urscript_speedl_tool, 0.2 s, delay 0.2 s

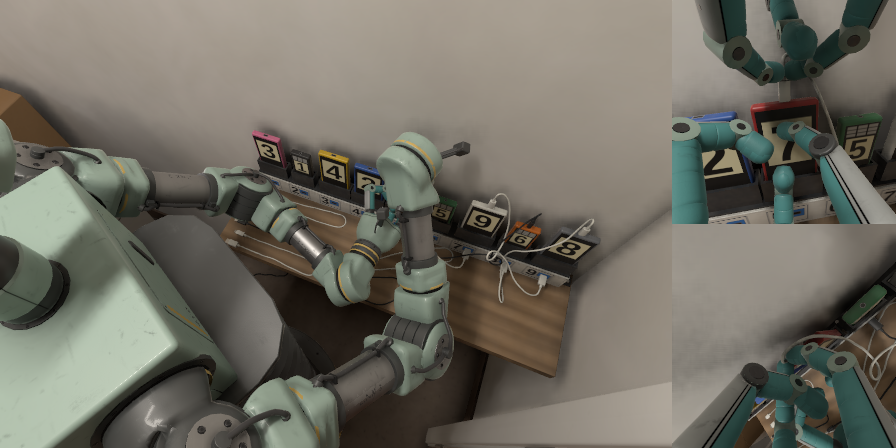R 123 671 491, 17 80 57, -21 60 -77, 17, tips 0 29 100, 6 7 143, -9 7 143. L 106 734 471, 51 0 86, 78 -42 -46, 10, tips 0 0 147, 16 -10 108, -17 -10 109. Base. Camera 1705, -4 88 48, 100 5 0

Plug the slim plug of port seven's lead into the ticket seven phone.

speedl(in_tool([-0.004, 0.010, 0.011, 0.00, 0.00, 0.00]), a=5) # right
rq_move(217) # right
set_thumb([0.000, 0.000, 0.000]) # right
set_index([0.000, 0.000, 0.000]) # right
set_middle([0.000, 0.000, 0.000]) # right
speedl(in_tool([0.000, 0.000, 0.000, 0.00, 0.00, 0.00]), a=5) # left
rq_move(233) # left
set_thumb([0.000, 0.000, 0.000]) # left
set_index([0.000, 0.000, 0.000]) # left
set_middle([0.000, 0.000, 0.000]) # left
set_base([0.000, 0.000, 0.00])
